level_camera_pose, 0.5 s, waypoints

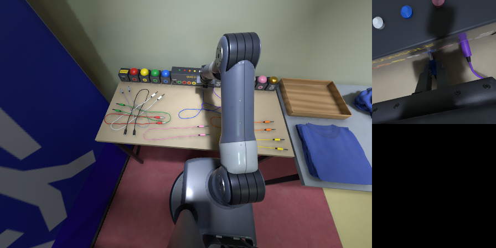R 118 693 648, 2 92 40, 100 1 -8, 12. Base. Head 5 62. Camera 729, 0 88 47, 100 0 0
R529673412502592540600501492012 B500500500 E500500

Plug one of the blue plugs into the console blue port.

R530673418502591541600501492000
